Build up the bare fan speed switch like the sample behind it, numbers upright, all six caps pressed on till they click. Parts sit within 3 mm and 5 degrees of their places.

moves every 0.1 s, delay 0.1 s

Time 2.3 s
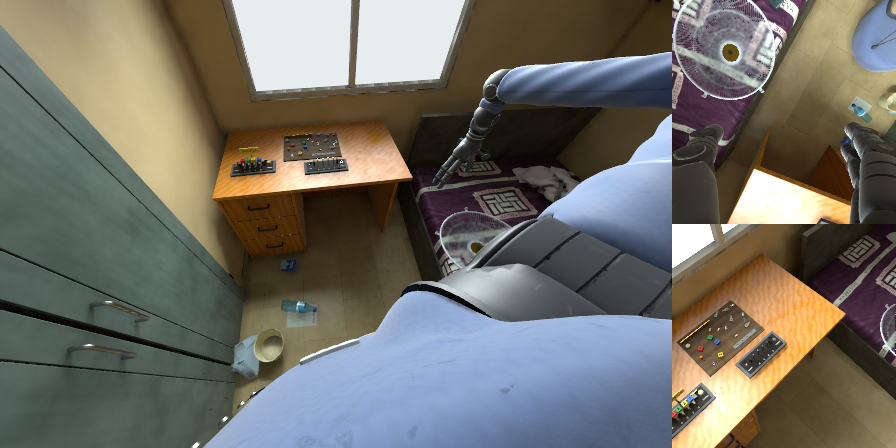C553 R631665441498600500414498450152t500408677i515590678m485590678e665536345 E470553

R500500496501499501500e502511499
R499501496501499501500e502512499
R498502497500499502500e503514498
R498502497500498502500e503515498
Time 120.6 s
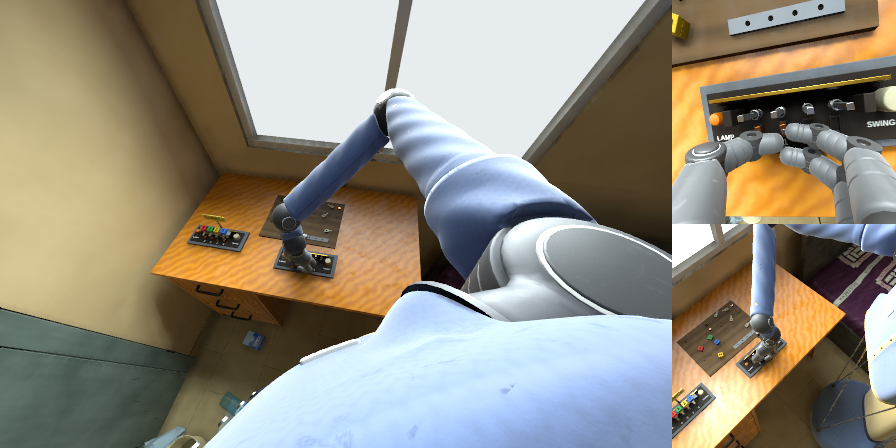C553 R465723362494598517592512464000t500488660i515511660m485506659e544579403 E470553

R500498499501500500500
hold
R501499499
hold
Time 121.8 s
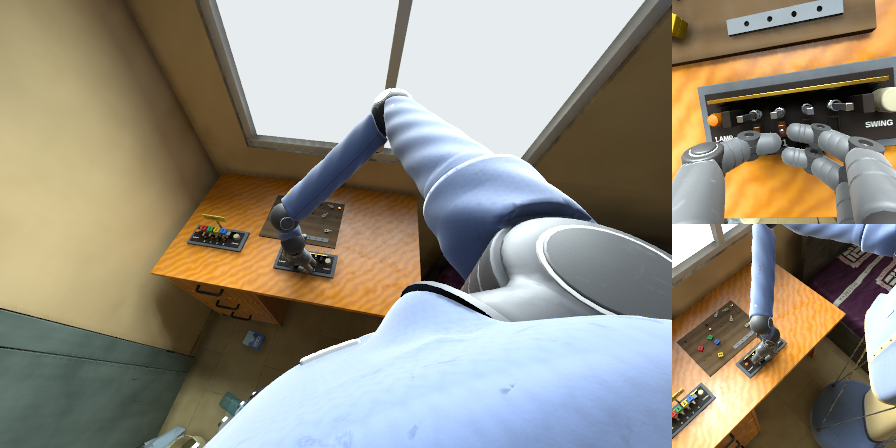C553 R465723363494598518593512464004t500484660i515513660m485509659e543578403 E470553

Rm500504501
Rt500500499
R500497499
R500496499m500501500
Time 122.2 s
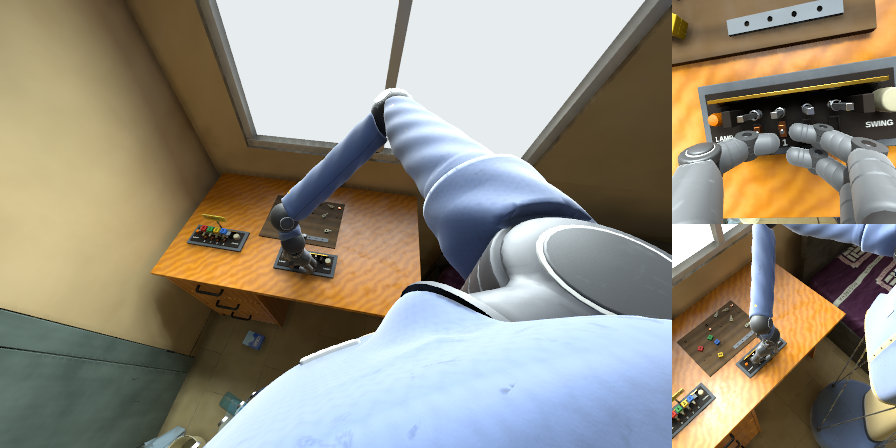C553 R465722363494598518593512464009t500483659i515515660m485514660e543578403 E470553

R499494499
R499493498
R500495498
hold
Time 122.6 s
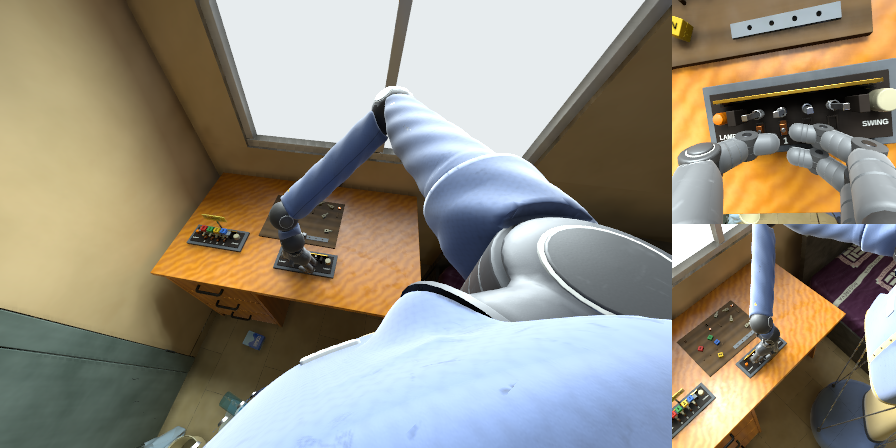C553 R465720363494598518593512464009t500483659i515515660m485515660e543577403 E470553

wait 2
R499498499500501500500
R499498500500502500500t500498500i500503500m500503500
R499498501500503500500
R500499502501504501500t500498500
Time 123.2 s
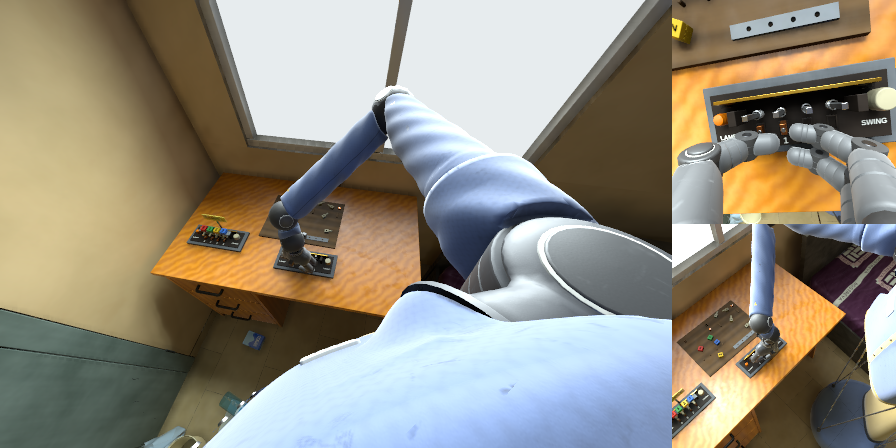C553 R465720363495598518592512463010t500483659i515516660m485515660e543577403 E470553

R500499502501504501500
hold
R499498499500501500500
hold
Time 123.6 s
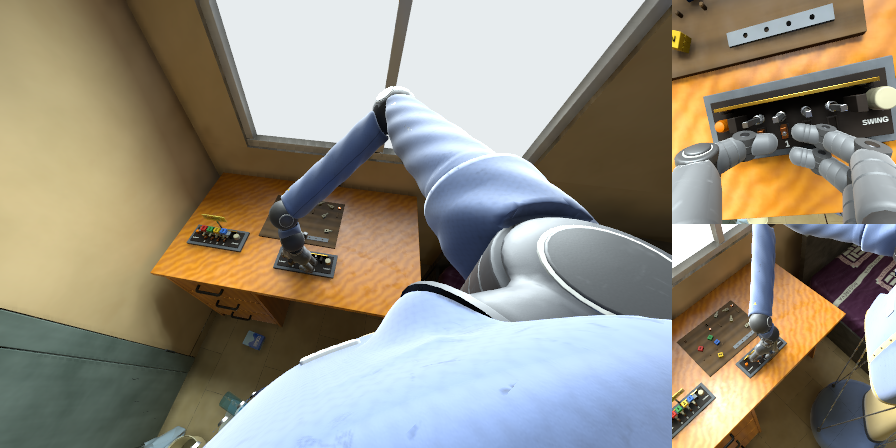C553 R465720364495598519590513458014t500481659i515518660m485518660e544577403 E470553

hold
R500499499
R500500499
R500502499
R500503499
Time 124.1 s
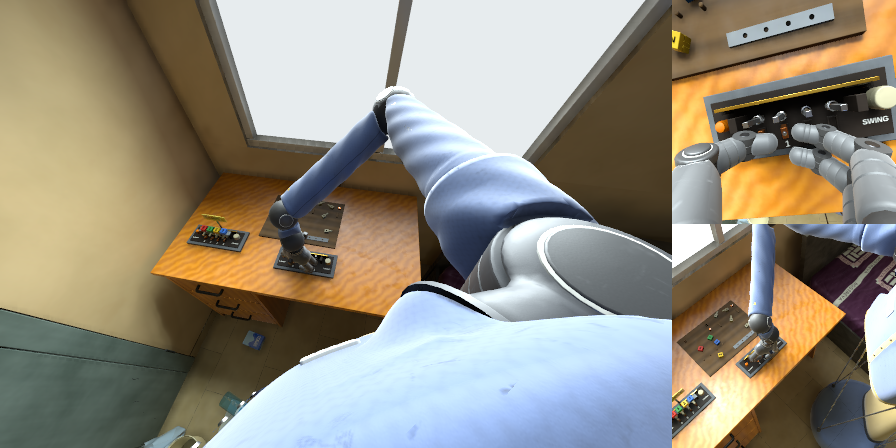C553 R465720364495598518590513458014t500481659i515518661m485518660e544577403 E470553

R500503499
R499503499
hold
hold
